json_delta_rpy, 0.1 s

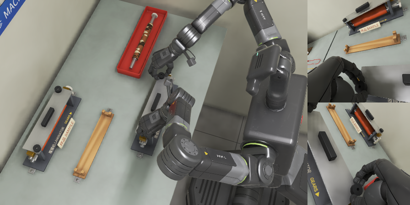R 484 -127 118, 0 0 -100, 84 55 0, 24, tips 15 28 125, 24 66 125, 7 67 125, -10 40 66, -21 39 60. L 445 129 118, 0 0 -100, -83 -55 0, 19, tips 16 -30 124, 24 -64 125, 6 -65 125, -10 -41 64, -21 -39 58. Base. Camera 219 784 1456, 16 -49 -85, -95 -33 1

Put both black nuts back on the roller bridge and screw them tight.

{"right": {"position": {"x": 0.1, "y": -0.4, "z": 1.1}, "rotation": {"roll": 0.1, "pitch": 0.0, "yaw": -8.8}, "grip": 0.05, "thumb": {"thumb_x": 1.8, "thumb_y": 17.1, "thumb_z": -8.9}, "index": {"index_x": -1.0, "index_y": -8.9, "index_z": -3.0}, "middle": {"middle_x": 0.1, "middle_y": -8.6, "middle_z": -3.8}, "ring": {"ring_x": 0.3, "ring_y": -0.2, "ring_z": -2.2}, "little": {"little_x": 0.5, "little_y": -0.3, "little_z": -2.4}}, "left": {"position": {"x": -0.4, "y": -0.5, "z": 0.9}, "rotation": {"roll": 0.1, "pitch": 0.1, "yaw": -9.3}, "grip": 0.03, "thumb": {"thumb_x": -1.3, "thumb_y": 5.7, "thumb_z": 3.7}, "index": {"index_x": 1.0, "index_y": -2.8, "index_z": 1.7}, "middle": {"middle_x": 0.8, "middle_y": -2.7, "middle_z": 1.8}, "ring": {"ring_x": 0.0, "ring_y": 0.0, "ring_z": -1.6}}}
